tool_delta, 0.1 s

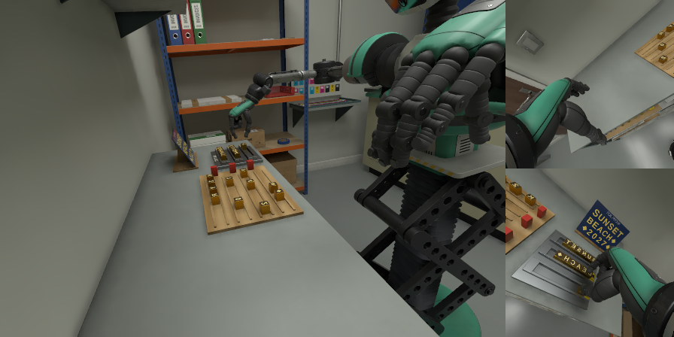R -67 235 943, -2 100 0, -97 -2 -24, 15, tips 15 26 124, 15 67 125, 7 44 69, -10 40 60, -22 40 55. L 178 82 243, 0 100 0, 98 0 20, 96, tips 15 12 123, 21 -106 124, 4 -106 125, -12 -107 122, -28 -104 102. Camera 317, -3 37 93, 100 8 0

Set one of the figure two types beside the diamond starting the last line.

R548526498501501500501t500499500i500501500m499499504r500500501l501499504 L500499500
